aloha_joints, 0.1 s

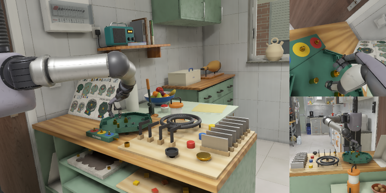R joints 94 49 69 93 -53 -53 -71, 476 -91 83, 2 -1 -100, -11 99 -1, 33, tips 12 16 105, 20 62 105, 6 62 105, -9 34 55. Torso joints 838. Base. Camera -231 -916 390, 74 65 -20, 65 -76 -8
[1.637, 0.857, 1.197, 1.625, -0.917, -0.917, -1.237, 0.42, 0.012, 0.016, 0.105, 0.020, 0.062, 0.105, 0.006, 0.062, 0.105, -0.009, 0.034, 0.055, 0.838, 0.000, 0.000, 0.000]

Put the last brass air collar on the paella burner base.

[1.652, 1.064, 1.203, 1.722, -0.909, -1.094, -1.441, 0.42, 0.012, 0.016, 0.105, 0.020, 0.063, 0.105, 0.006, 0.062, 0.105, -0.009, 0.034, 0.055, 0.839, 0.000, 0.000, 0.000]
